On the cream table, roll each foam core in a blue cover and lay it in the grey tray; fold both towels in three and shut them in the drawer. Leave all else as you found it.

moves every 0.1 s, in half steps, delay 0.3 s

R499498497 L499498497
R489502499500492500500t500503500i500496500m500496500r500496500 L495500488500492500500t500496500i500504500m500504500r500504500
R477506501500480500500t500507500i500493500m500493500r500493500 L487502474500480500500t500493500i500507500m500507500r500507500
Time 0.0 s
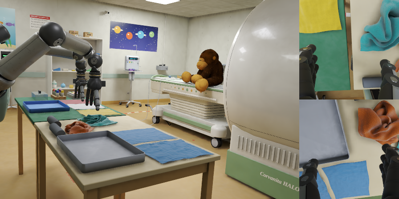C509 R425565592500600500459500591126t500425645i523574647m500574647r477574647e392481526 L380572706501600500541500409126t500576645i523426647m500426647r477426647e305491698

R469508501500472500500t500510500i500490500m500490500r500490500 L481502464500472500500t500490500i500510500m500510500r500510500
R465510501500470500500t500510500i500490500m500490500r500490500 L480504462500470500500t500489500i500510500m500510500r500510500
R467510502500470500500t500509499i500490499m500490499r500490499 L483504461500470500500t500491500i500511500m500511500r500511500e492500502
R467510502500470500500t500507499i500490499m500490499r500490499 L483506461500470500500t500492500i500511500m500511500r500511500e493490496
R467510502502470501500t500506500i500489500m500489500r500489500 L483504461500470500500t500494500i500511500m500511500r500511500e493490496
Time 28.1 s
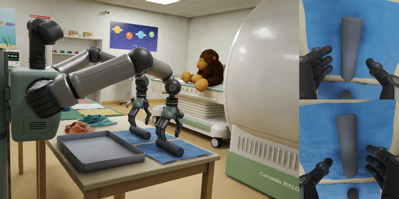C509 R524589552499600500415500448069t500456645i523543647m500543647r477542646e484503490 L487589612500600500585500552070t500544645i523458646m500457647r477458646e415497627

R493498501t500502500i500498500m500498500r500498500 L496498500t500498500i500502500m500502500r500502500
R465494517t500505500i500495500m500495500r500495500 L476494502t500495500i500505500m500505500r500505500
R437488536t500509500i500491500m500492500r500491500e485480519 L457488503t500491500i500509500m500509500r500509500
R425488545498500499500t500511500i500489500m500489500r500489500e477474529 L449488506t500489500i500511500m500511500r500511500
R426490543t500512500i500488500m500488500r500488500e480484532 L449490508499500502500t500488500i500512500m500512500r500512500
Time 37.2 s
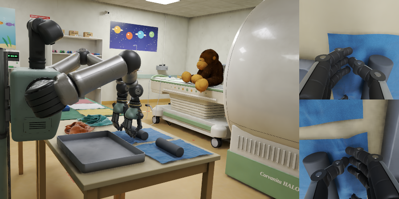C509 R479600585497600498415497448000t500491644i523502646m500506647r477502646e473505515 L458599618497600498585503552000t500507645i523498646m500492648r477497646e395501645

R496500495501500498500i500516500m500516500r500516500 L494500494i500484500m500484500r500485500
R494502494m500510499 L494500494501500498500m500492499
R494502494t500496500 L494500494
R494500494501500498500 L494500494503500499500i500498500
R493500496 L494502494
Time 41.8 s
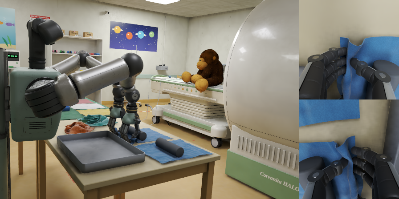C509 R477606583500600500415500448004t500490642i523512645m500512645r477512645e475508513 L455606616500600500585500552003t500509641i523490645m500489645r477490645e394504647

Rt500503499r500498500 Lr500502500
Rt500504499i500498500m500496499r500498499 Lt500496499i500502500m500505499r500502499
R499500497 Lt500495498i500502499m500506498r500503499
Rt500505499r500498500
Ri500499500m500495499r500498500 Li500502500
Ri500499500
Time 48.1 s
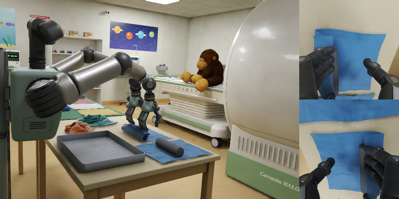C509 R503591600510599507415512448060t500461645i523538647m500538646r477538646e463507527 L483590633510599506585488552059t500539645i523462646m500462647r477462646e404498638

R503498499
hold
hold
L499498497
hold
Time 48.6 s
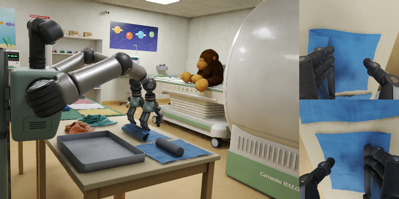C509 R506591601513599508416515448060t500461645i523538647m500538646r477538646e464507527 L485590634513599508584485551059t500539645i523462646m500462647r477462646e404500639

hold
hold
R498498495
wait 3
R490482494507500488500 L491482488507500488500
R478466490513500477500 L484466480513500477500
R468464484516500475500 L476466473516500475500
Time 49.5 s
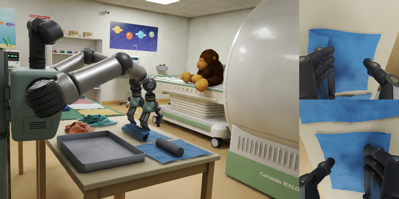C509 R506591601513599508416515448060t500461645i523538647m500538646r477538646e464507526 L485590634513599508584485551059t500539645i523462646m500462647r477462646e404500639

R464476482517500473500 L472478473516500475500
R464488478516500475500 L466490474516500475500
R459494475515500477500 L460496473515500477500
R457496474515500477500 L458496472515500477500
R457498471514500478500 L457498471514500476500
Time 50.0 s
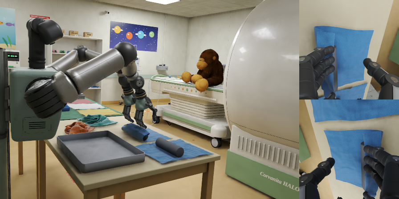C509 R499585598534592520422539452060t500461645i523538647m500538646r477538646e468497515 L480584629533592520579461548059t500539645i523462646m500462647r477462646e393497644

R463506472512500482500 L462506474511500481500e486498504
R467518477511500485500 L467516477508500486500
R477532483506500490500e493506517 L476530482508500490500
R485540489504500493500 L485540489507500492500e523530508
R500542500503500495500 L500542500e523548517
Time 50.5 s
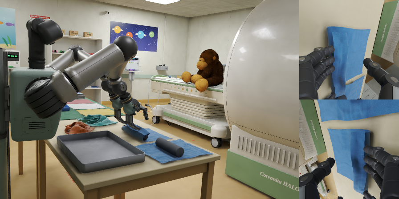C509 R488586592551580531432560458060t500461645i523538647m500538646r477538646e469492508 L469585623551580531568440542059t500539645i523462646m500462647r477462646e385497647

R513536505 L514536508
R511520504 L512520507
hold
L497498496
hold
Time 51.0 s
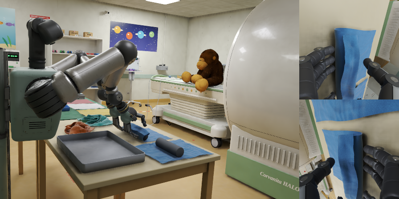C509 R488596592555577534435564460060t500461645i523538647m500538646r477538646e469496513 L469595623555577534565436540059t500539645i523462646m500462647r477462646e390504649

R500498500
hold
R499480493499500502500t500496500i500504500m500503500r500503500 L495484493502500497500
R497446480497500505500t500493500i500507500m500507500r500507500 L486458483505500491500
R501434473495500509500t500490500i500510500m500510500r500510500 L486444476510500487500
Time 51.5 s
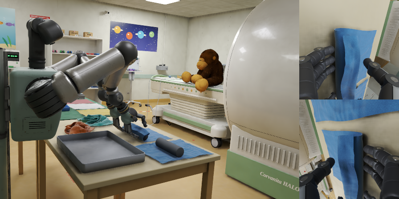C509 R488596592555577534435564460060t500461645i523538647m500538646r477538646e469496513 L469595623555577534565436540059t500539645i523462646m500462647r477462646e390505649

R507448472494500510500t500488500i500511500m500511500r500511500 L491450475511500485500
R515472474490500513500t500488500i500512500m500511500r500511500 L500466479509500489500
R524488477489500515500t500487500i500512500m500512500r500512500 L507478483507500488500
R533496477490500517500t500486500i500512500m500512500r500512500 L510482483507500488500e534476468
R543498476489500519500t500488500i500511500m500512500r500512500 L512482479509500489500e539468458
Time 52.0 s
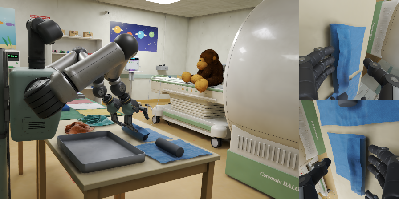C509 R489584587549581530431558457081t500450645i523549647m500549647r477549647e470490504 L467585618562569538559428536059t500539645i523462646m500462647r477462646e391499646

R554498477489500519500t500488499i500511499m500510500r500511500e514508483 L515484477509500489500e543466448
R564498480489500516500t500488499i500509500m500511500r500511500 L518486476507500488500e546464438
R572496483489500516500t500490499i500507500m500506500r500507500 L522488478507500488500e548462431
R579498482490500517500t500493500i500506500m500505500r500505500 L525492480509500489500e552474431
R588498482490500517500 L532494479509500489500e553486433
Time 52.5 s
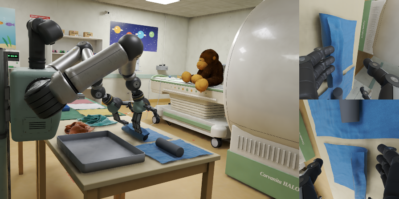C509 R500584581534591521422541452116t500433645i523567647m500567647r477567647e475491497 L471581614569559542551419531059t500539645i523462646m500462647r477462646e400491636

R596500485489500516500m500502500 L538496478507500488500e551488430
R577498490490500513500 L530496483506500490500e538492441
R535498494 L514498492e518498471
L499498497
hold
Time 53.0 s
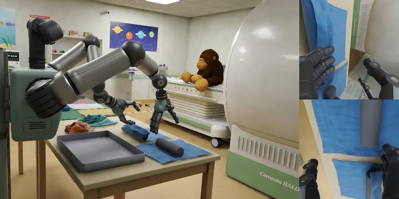C509 R524584576519598511417522449126t500424645i523574647m500574647r477574647e477497501 L480579609575548546541412525059t500539645i523462646m500462647r477462646e413484616

hold
hold
hold
R500500500 L498500499
hold
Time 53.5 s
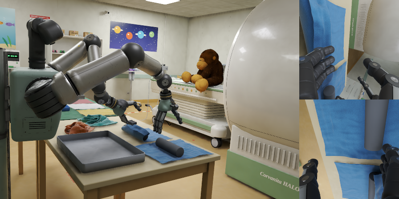C509 R526584576518598511417521449126t500424645i523574647m500574647r477574647e476498503 L480579608575547546540412524059t500539645i523462646m500462647r477462646e415483612

hold
R498498499
hold
Lr500500501
Lt500493503i500505503m500504503r500505503
Lt500469504i500513507m500513507r500513507
Lt500447499i500520508m500520508r500520508
Lt500432485i500525506m500525506r500524506
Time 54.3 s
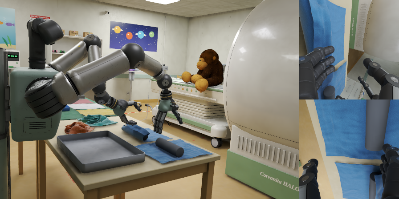C509 R526584576518598511417521449126t500424645i523574647m500574647r477574647e476499504 L481579608575547546540412524059t500539645i523462646m500462647r477462646e415483612

Lt500444480
Li500512500m500512500
Lt500476485i500507499m500514498r500507499
Lt500482487m500515499
Lt500485488
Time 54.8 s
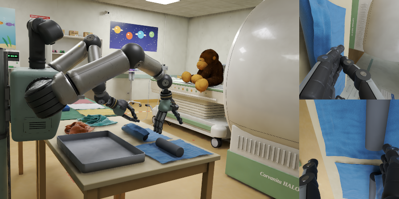C509 R526584576518598511417521449126t500424645i523574647m500574647r477574647e476499504 L481579608575547546540412524000t500485645i523484656m500474658r477484656e415483612

Lt500487489m500516499
Lt500486488m500517499
Lt500485487m500511500
Lt500485486m500509500
L497500498t500484485m500510500
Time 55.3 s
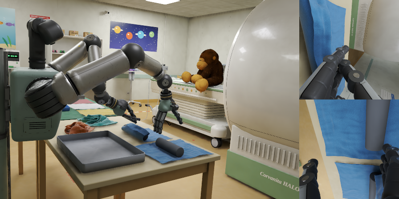C509 R526584576518598511417521449126t500424645i523574647m500574647r477574647e476499504 L480579608575547546540412524000t500481644i523491655m500469658r477490655e415483612

L490512492t500480481
L482524488t500483484m500510500e529508464
L487524490t500484485e528502458
L497516496t500485485m500510500e516502472
L502512501t500486485m500509500e509506491
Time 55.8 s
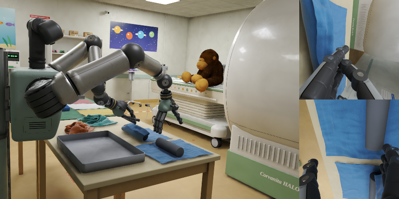C509 R526584576518598511417521449126t500424645i523574647m500574647r477574647e476499504 L479581608575547546540412525000t500481642i523491655m500468658r477490655e417484611

L503510502m500509500
L501506503t500487486
L500504500t500485487m500510500
L505500503501500498500t500483487m500511500
L512496507502500497500t500483488
